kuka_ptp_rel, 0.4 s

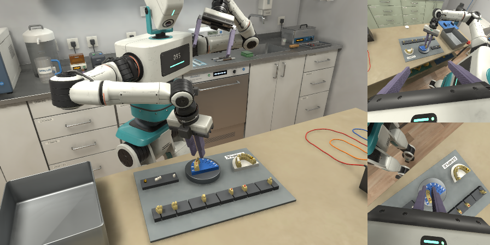R joints 114 69 -114 108 -64 76 -62, 412 -269 87, -4 35 -94, 99 11 0, 19. L joints 90 44 -29 132 -64 89 49, 280 57 347, 20 -71 -68, -79 -53 31, 128. Torso joints 355. Camera 812 -907 594, -51 72 -46, 83 56 -4

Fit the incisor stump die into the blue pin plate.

R: PTP_REL {A1 3.12, A2 -3.05, A3 -2.03, A4 -5.61, A5 0.52, A6 -0.87, A7 7.34}
R: GRIP(24.2)
